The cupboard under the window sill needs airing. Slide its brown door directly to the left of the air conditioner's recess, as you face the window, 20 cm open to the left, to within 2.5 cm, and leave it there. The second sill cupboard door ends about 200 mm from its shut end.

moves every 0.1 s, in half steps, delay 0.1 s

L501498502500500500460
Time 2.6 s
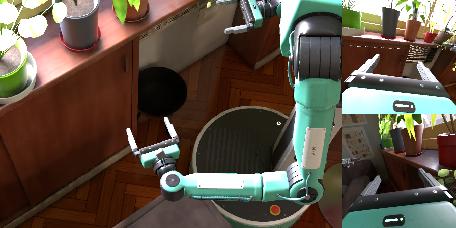C561 R572880557402507479479500598110e700835604 L510881454465507594594501535110e621865402

L499504512499500498460
R501498502 L496512527497498495460
L491524548494494492461
L488534567493494490500
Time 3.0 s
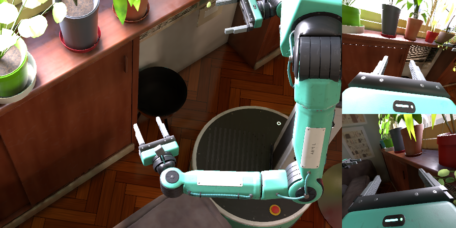C561 R572880557402507479479500598110e700835604 L509883457464509593593499536052e621865403

L487538579492494489500
L485544587489492488500
L486546589487492489500
L488546590487492489500
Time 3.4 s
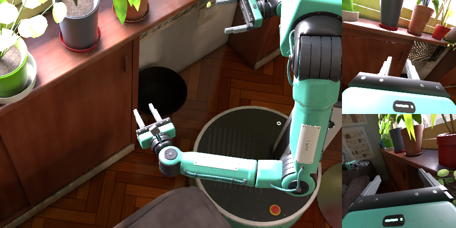C561 R572880557402507479479500598110e700835604 L506892475461519590591494541041e619868409

L492548592487490489500
L494548591486490491500
L496546588487492493500
R502500499 L496546588488492495500
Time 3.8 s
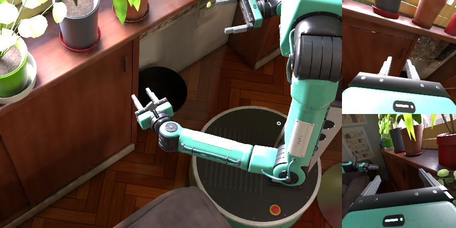C561 R572880557402507479479501598110e700835604 L504903495457530585587491548041e616871418

L497548590487490498500
L501548588487488500500
L503542582488488502500
L503536571490490503500
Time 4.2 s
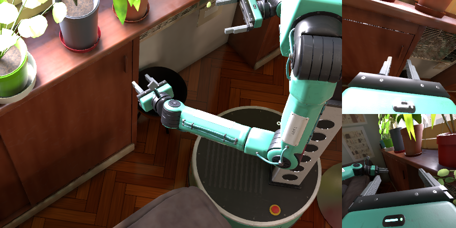C561 R572880557402507479479501598110e700835604 L504913512452537579584494554041e614874432

L503528553493492504500
L502520535495496503500
L502512517496498502500
L501504506
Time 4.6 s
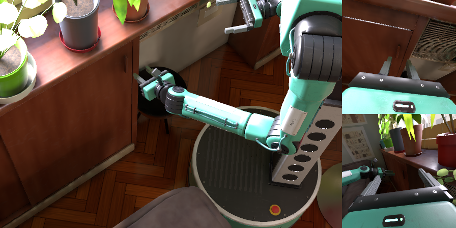C561 R572880557402507479479501598110e700835604 L504919524446540574581499559041e615875444

L502500499
hold
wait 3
L503498496
hold
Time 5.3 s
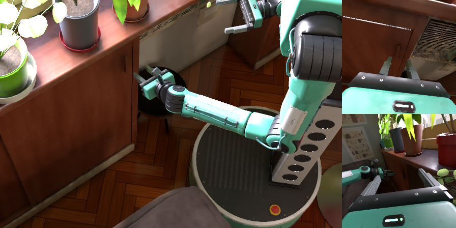C561 R572880557402507479479501598110e700835604 L504920525446541573580500559041e615875445

hold
hold
L485510515
L468520535500498500500
